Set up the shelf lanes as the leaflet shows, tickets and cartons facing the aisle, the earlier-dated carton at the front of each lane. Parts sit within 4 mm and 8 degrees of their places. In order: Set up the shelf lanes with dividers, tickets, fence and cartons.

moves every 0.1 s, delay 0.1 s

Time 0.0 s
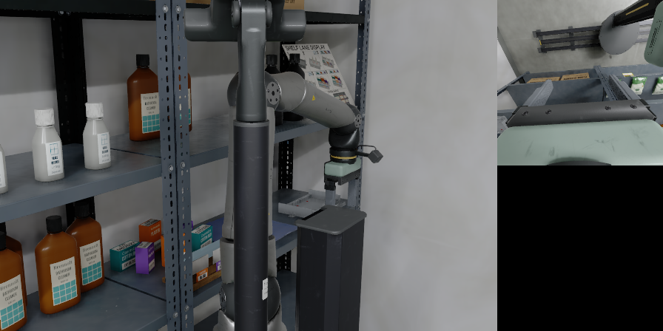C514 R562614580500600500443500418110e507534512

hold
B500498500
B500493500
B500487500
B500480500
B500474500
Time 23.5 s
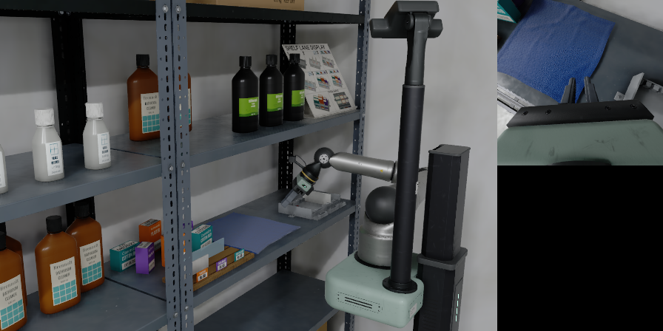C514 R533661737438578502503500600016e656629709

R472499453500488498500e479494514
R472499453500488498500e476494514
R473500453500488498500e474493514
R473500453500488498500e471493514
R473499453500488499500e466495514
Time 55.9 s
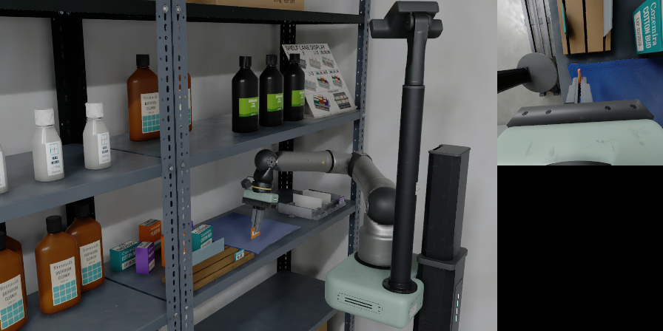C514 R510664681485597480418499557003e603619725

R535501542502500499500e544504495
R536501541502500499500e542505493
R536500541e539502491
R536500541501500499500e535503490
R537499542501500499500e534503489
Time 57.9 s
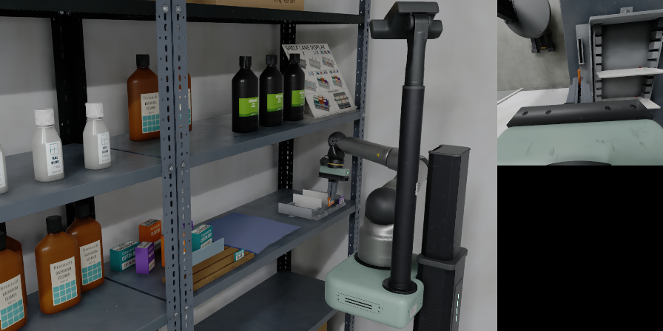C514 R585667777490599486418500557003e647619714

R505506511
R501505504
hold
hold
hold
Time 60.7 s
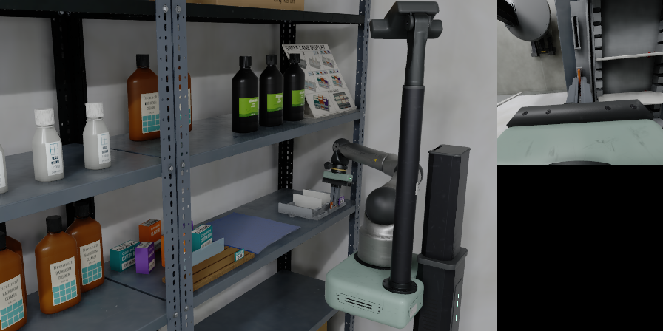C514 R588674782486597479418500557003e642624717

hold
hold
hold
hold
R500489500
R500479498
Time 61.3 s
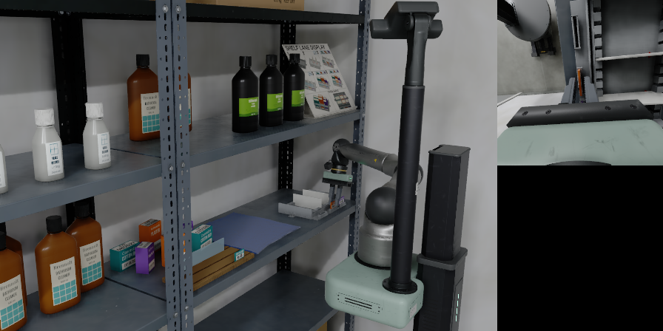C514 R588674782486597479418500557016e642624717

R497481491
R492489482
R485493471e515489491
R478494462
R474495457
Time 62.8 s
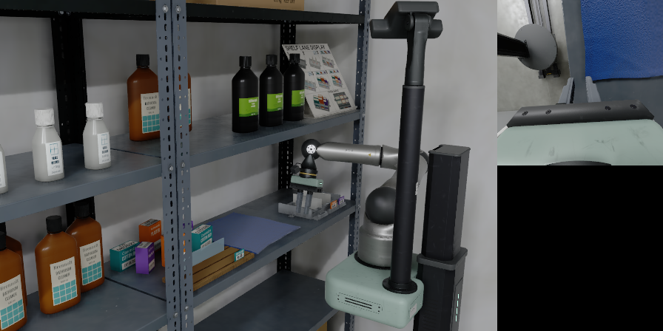C514 R549664724486597479418500557022e646614714

R468501458e478495510
R468501458e472496511
R469502458e470494510
R469501457e467494510
R468501457e464494510
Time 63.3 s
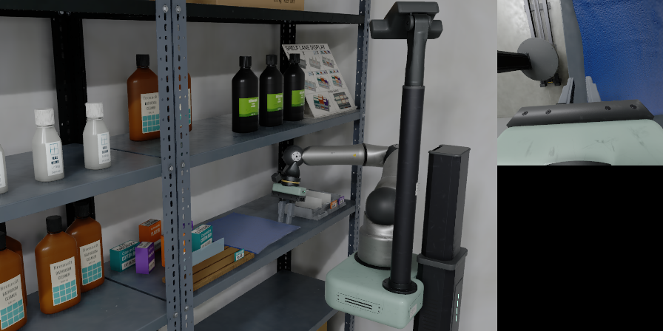C514 R532665700486597480418500557022e632611719

R468501458e460492508
R469501458e457492506
R469501458e456495505
R468501458e452493502
R469501458e451493499
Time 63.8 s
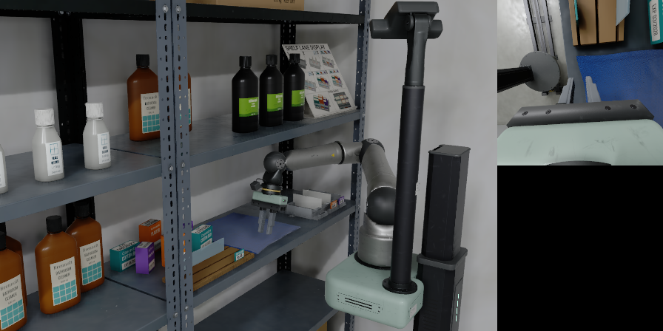C514 R514666676486597479418500557022e609607723

R469501459e451495497
R471501461
R473501464
R479501473
R486501482
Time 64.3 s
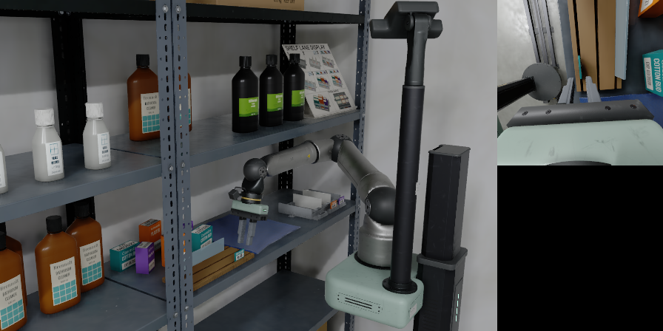C514 R499666655486597479418500557022e582602720

R493500491
hold
R500500500
hold
hold
R500505500499499501500e502509503
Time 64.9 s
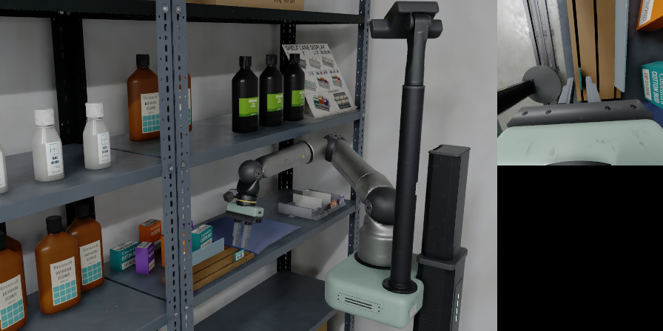C514 R496667651486597479418500557022e576601718

R500510500498499502500
R500513500
R500514500500500500500
R500511500501500499500
R501507500
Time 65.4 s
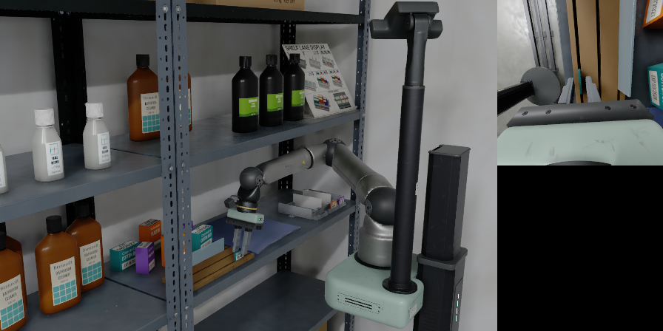C514 R496673651485596478418500557022e577606719

R500504500
hold
hold
R500499500500500500478
hold
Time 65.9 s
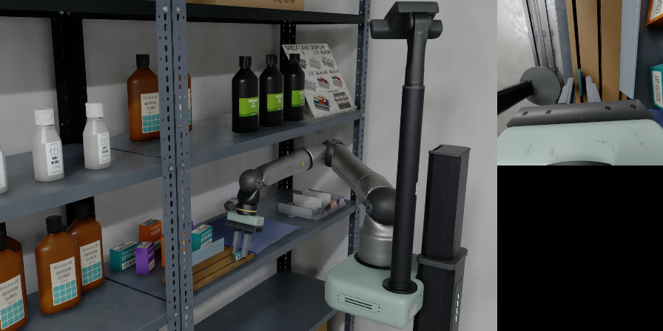C514 R496674651485596478418500557022e576606719

R500500500
hold
hold
R501496500
R501492500
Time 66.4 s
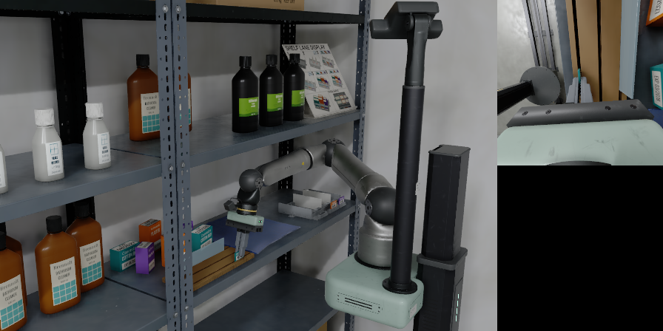C514 R496674651485596478418500557003e576606719

R500489500
R500489500
R500493500
hold
hold
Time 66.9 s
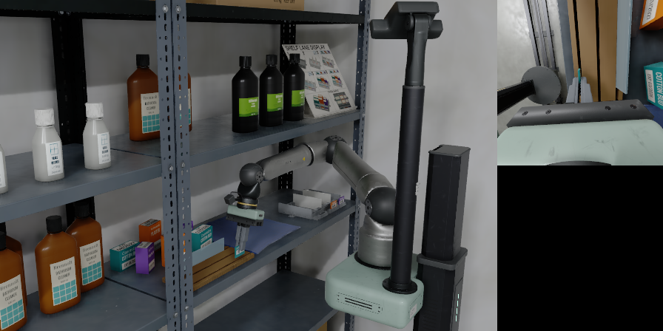C514 R496669651485596478418500557003e577603719

hold
R508499511e513503504
R517498522e525504506
R524496532500500499500e537503508
R528496538501500499500e545503507
R531497541e549503505
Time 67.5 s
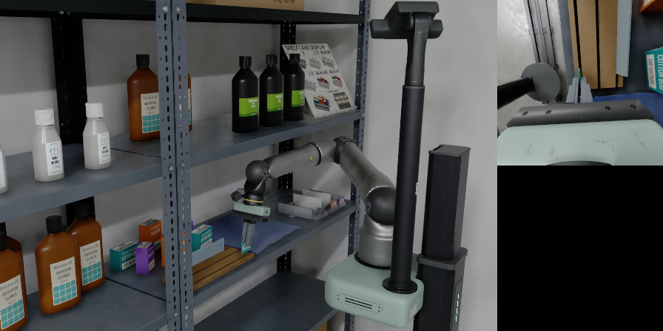C514 R502668660485597478418500557003e587604722

R531497542501500499500e548503502
R531498542e546503499
R531499542501500499500e544504497
R531499542502500499500e541504495
R531499542e539505493
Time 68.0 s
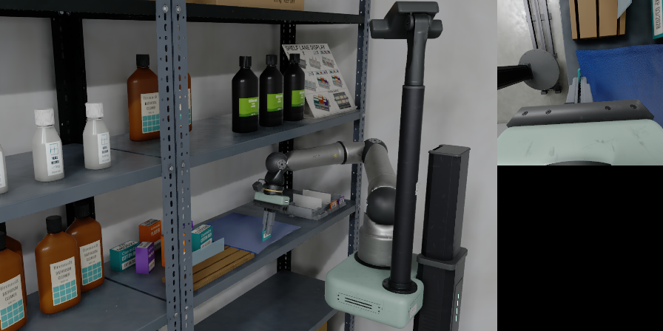C514 R519666684486597480418500557003e614607723

R531499542501500499500e536505492
R531499542501500498500e534503491
R530499541502500498500e530504491
R530498542
R531498542
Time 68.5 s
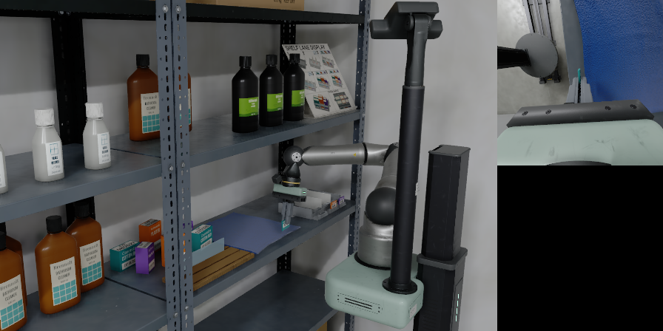C514 R537666707488598482418500557003e634610718

R531498542502500499500
R531497542e519502491
R531497542501500499500e515505493
R531499542501500499500e512504494
R529500542502500499500e509501495
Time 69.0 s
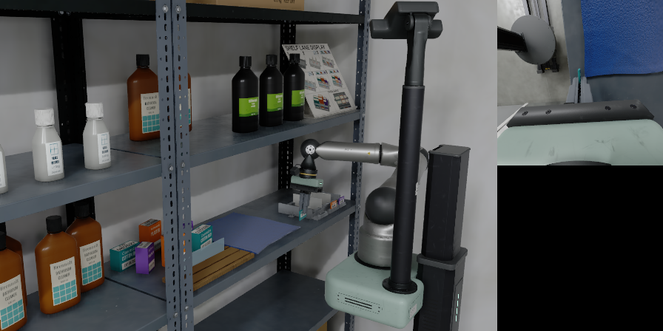C514 R554664731489598484417500557003e646611713

R529501543502501499500e506502497
R529503543e503504499
R526506540501500499500e501504500
R523507536502500499500e498504502
R517507528e498504502
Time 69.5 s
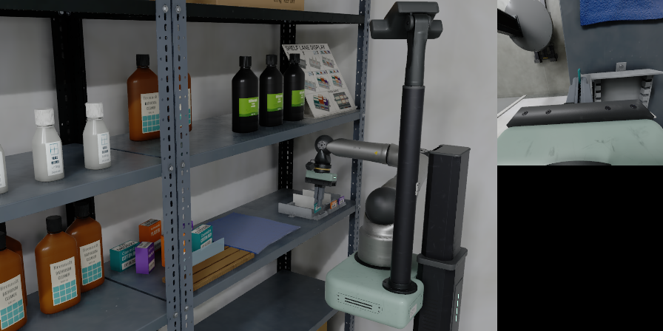C514 R569666754490598486418500557003e650613712

R511506519501500499500e498505502
R505505510e497502502
R501505503e500501500
hold
hold
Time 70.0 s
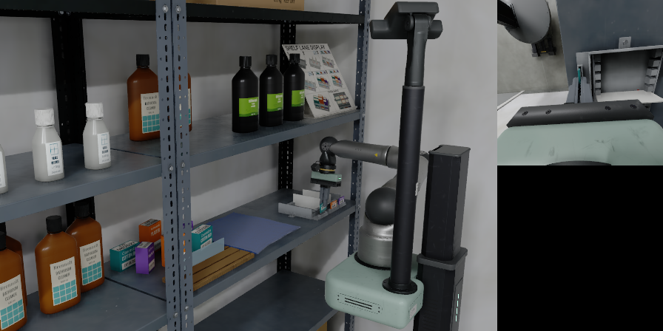C514 R575669763491599487418500557003e649615712

hold
hold
R500502500
R500504500
R500505500
R500504500
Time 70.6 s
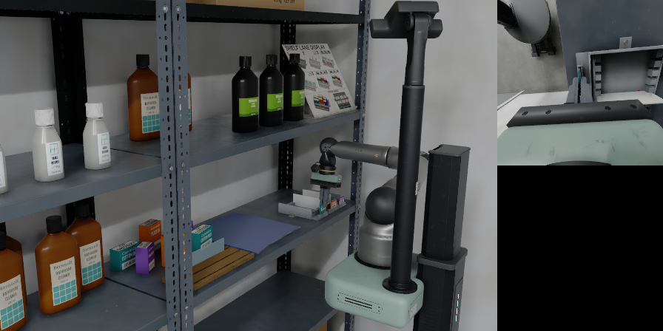C514 R575670763491599487418500557003e649615712

R499503499
R498503498
R499503498498500502500
R500502500495500503500
R501503501494500504500
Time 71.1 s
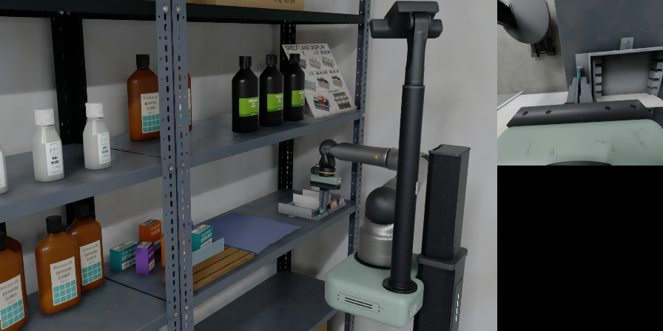C514 R574672763490599487418500557003e649617712

R501504501495500504500
R501504501497500502500
R500504500
hold
R500501500
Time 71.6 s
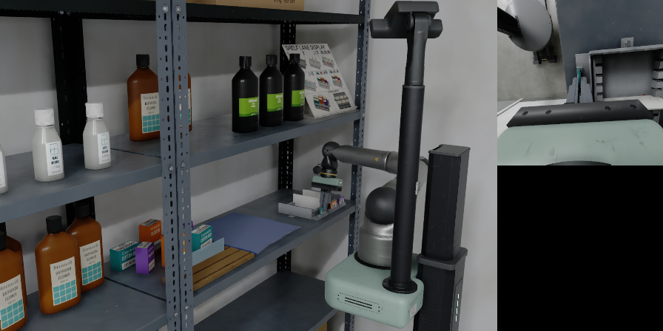C514 R575674764486597479418500557003e648620713

R500501500500500500500
hold
hold
hold
R500502500500500500513
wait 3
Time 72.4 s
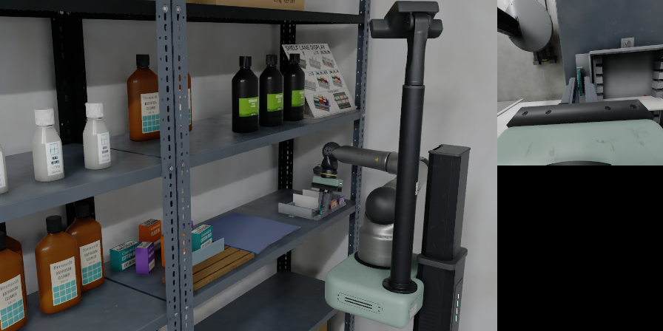C514 R575674763485597479418500557016e648620713

hold
hold
R500489500
R499478499
R494480494499500501500
R488486487498500502500e500500500
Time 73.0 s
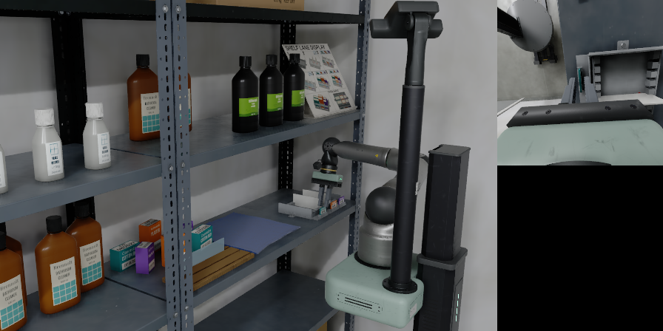C514 R574668763485597479418500557016e648617713

R479489477496500502500
R472490469495500503500
R467491465494500504500
R466493463493500505506
R464495462493500505500e492508505
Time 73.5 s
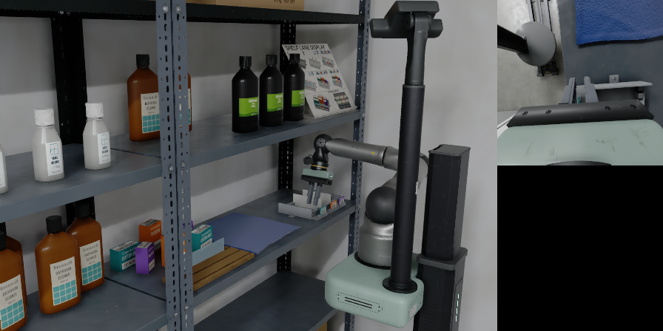C514 R560662748480593471418500557016e647617714

R464496461494500505500e492510505
R465498461494500505500
R465498462493500505500
R465497462493500505500
R465497462494500504500e485508507
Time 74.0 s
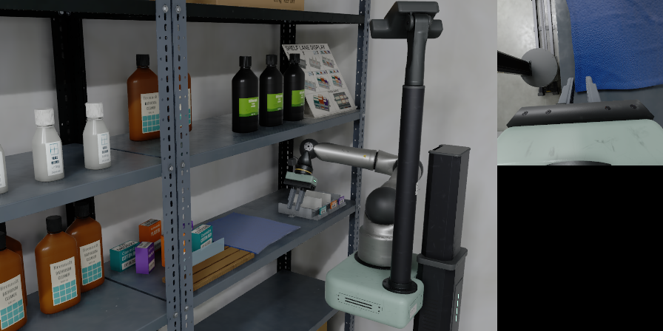C514 R541661726472587460418500557022e642620717

R465497462494500504500e482510508
R465497463493500505500
R468497465494500505500
R472499468495500504500
R478499476496500503500
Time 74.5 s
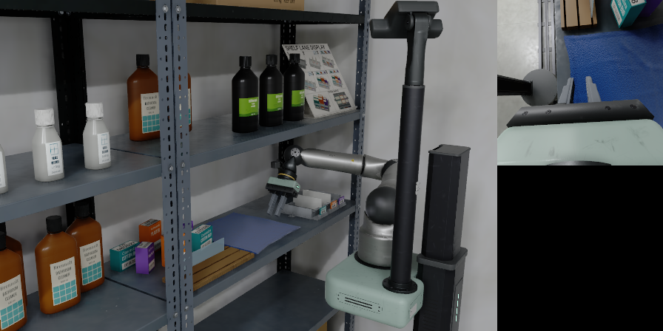C514 R522659705466580450418500557022e632624721

R485499484497500502500
R492499492
hold
hold
hold
hold
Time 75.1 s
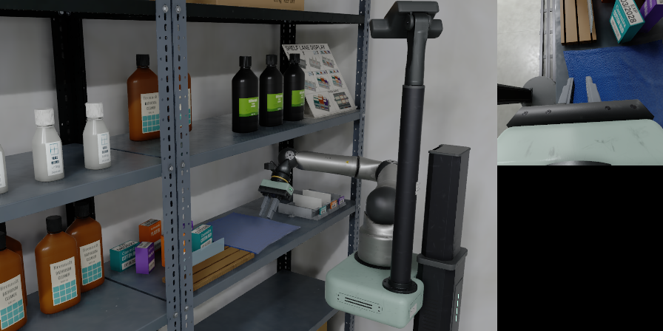C514 R517659699464577447418500557022e627626722

Re497528500
Re493543500
Re488558499
Re488545497
R500499499500500500500e488534496
Re488532496
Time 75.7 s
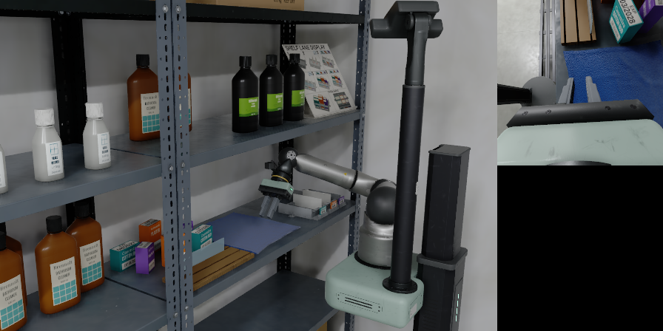C514 R517659699463577447418500557022e623643722

hold
hold
R500501500e500504499
hold
hold
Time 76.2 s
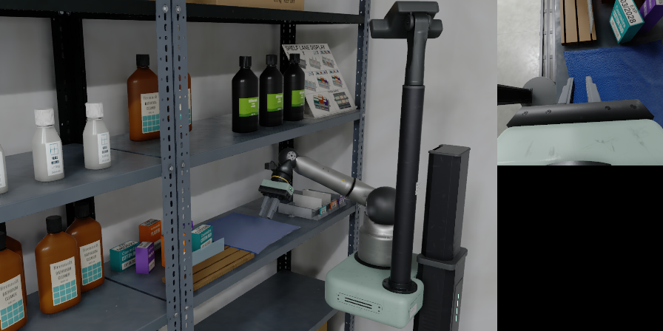C514 R517659699463577447418500557022e620651720

R491499491501500499500e498483505
R482500480503500498500e493463510
R474500471505500497500e483459511
R469500467505500497500e470468509
R467500464505500496500e459477506
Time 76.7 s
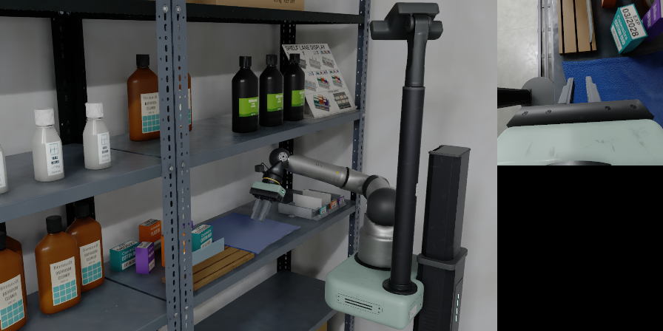C514 R508659689466581451418500557022e616640724

R467499463506500496500e456480504
R466500463506500496500e452480501
R466500463506501496500e449479497
R466500464506501497500
R466502463506500497500
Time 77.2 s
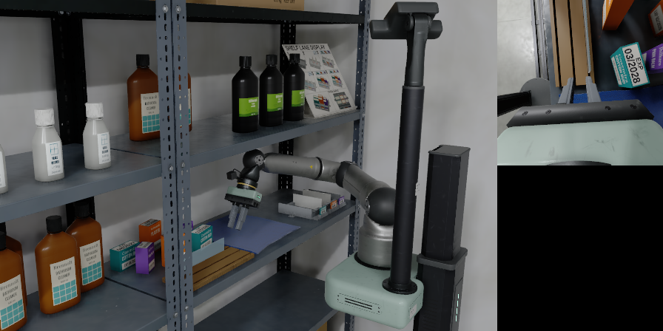C514 R489659669473588461418500557022e590627725

R466504463505500496500e447484486
R467503464505500496500e448484482
R467504464506500496500e447483477
R467504463506500496500e449486474
R469504466506500497500e453489472
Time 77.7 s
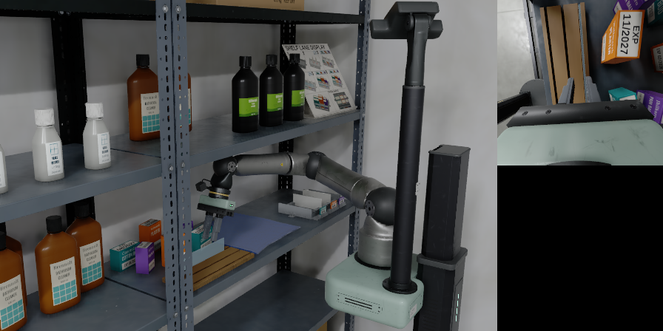C514 R471661648481594471418501557022e561617715

R472503470506500497500e458490471
R478502477504500498500e470493477
R485502484503500499500e481496484
R493501493
hold
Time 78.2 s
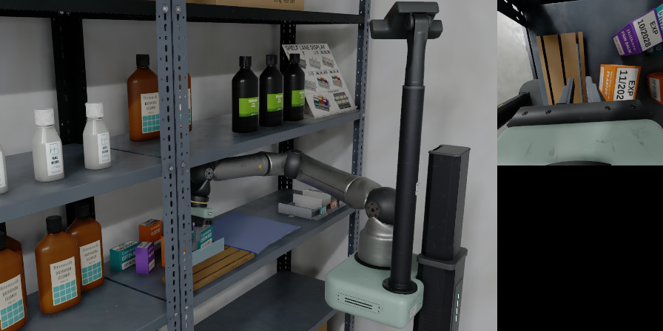C514 R459662635485597479418500557022e541612701

hold
hold
R501506499
R501514499500500499500
R500519500
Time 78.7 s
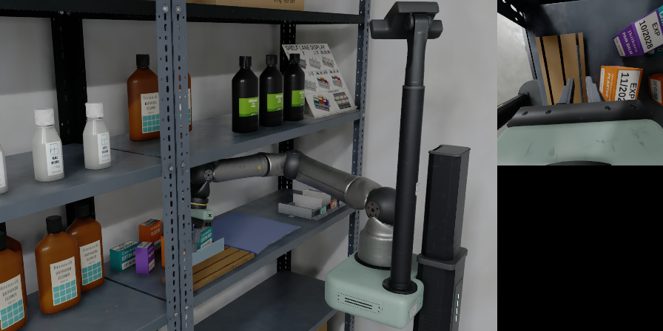C514 R459664635485597479418500557022e540612701

R500519500
R501515500
R500510500
R500505500
R500501500
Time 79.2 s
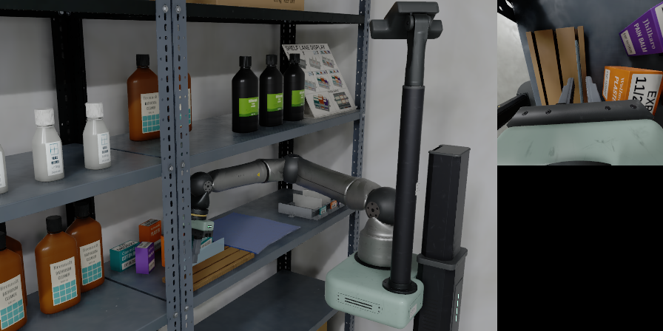C514 R459672635486597479418500557022e540616701

hold
R500500500500500500478
hold
hold
hold
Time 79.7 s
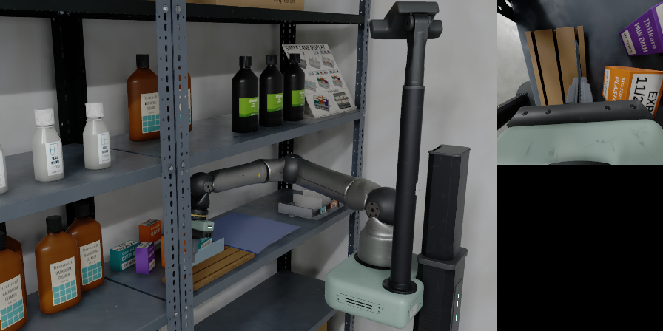C514 R459672635486597479418500557003e540616701

R500499500
R500496500
R500492500
R500489500
R500488500e499498499
R500492500
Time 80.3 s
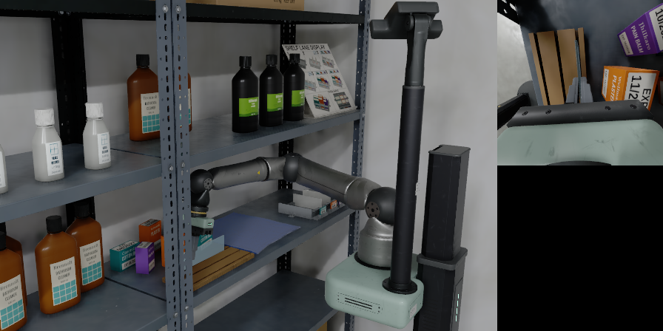C514 R459669635486597479418500557003e540614701

hold
hold
R510498510
R522495521500501501500
R532493530499501501500
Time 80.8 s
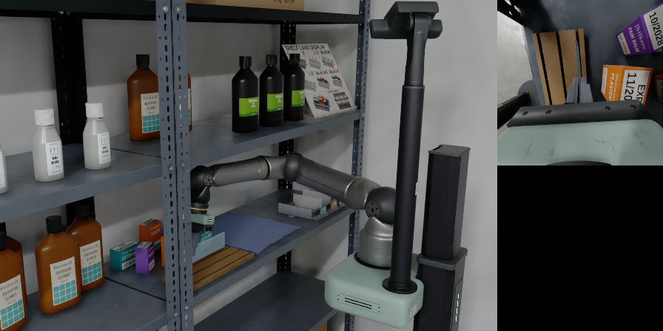C514 R460667636486597479418500557003e541614703

R537494535499501500500e542501527
R540496537e546503526
R540496537500501499500e549502524
R541496538500501499500e550500520
R541497538500502500500e552502517
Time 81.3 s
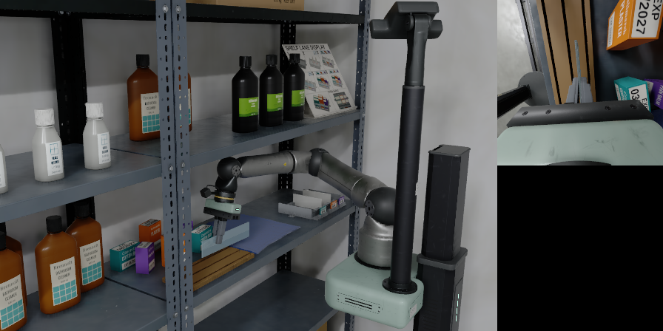C514 R480664655484596479419499559003e565614717

R540498538e553504514
R540498538500501499500e554505511
R540498538499501499500e553505507
R540499538e554506504
R540499538500501500500e552506500
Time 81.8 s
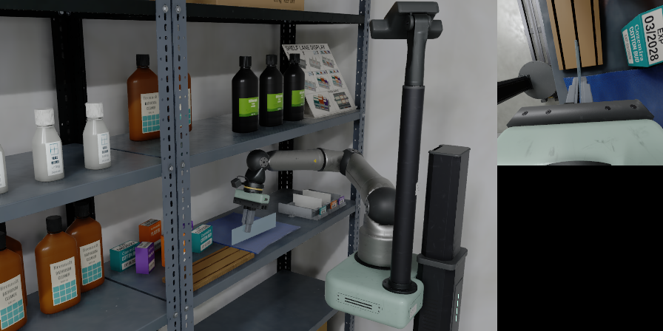C514 R503663677483596478421500561003e595616725

R540500537500502500500e551508497
R541501537e549508494
R540502537499501500500e548508491
R541503536e546511489
R541503536499501501500e544513487
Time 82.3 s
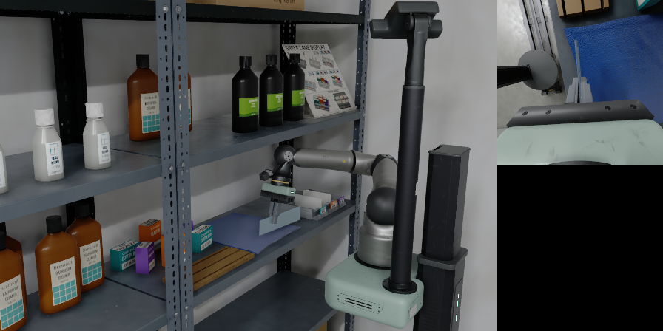C514 R525663698482596478422500563003e624621723

R541504536499501501500e543510486
R541505536499501500500e537509484
R540502537e531508485
R539499539500500500500e526505486
R536499541e519502489
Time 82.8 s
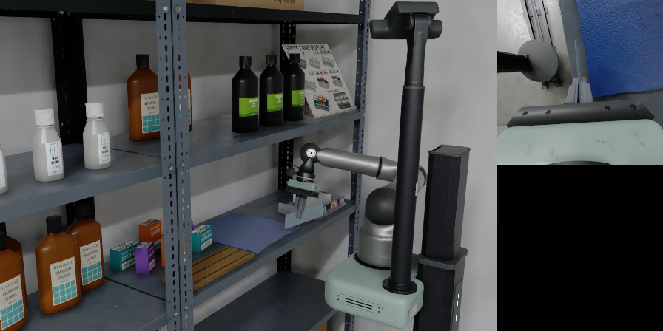C514 R548665718480595476423500564003e646627715

R534497543e514497492
R531493545501499499500e507494496
R528490547502498498500
R523491549503497497500e494476503
R518492551503497498500e488474506
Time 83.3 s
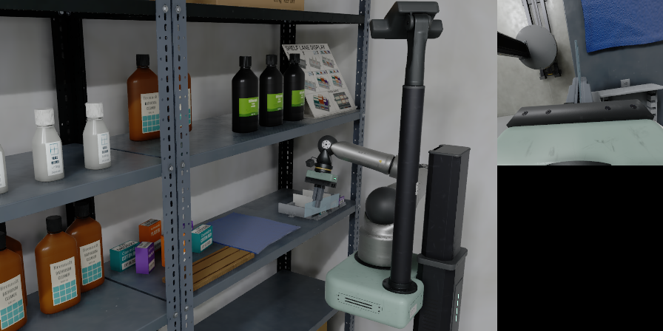C514 R566662743481595476422500563003e653626711

R513494551503497498500e481485510
R509499547502497498500
R504503537502497499500
R501504525
R499505513501499500500
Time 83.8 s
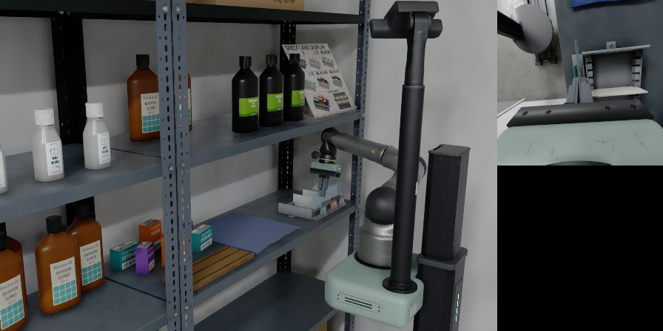C514 R573660768485596478418500558003e643618716

R498505504
hold
hold
hold
R499500502501500499500
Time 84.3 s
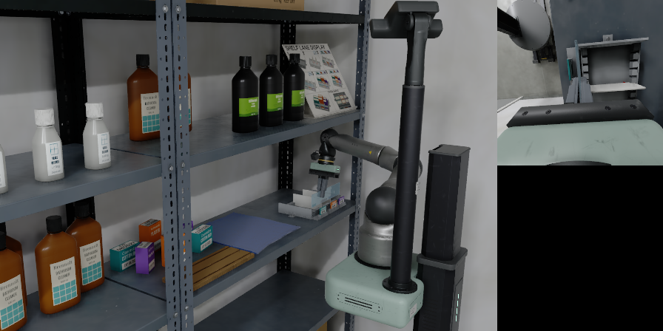C514 R573662771485596479418500557003e641619717

R499501502502500498500
R499502501503500498500
R500503500502500498500
R499504499501500499500
R498504498
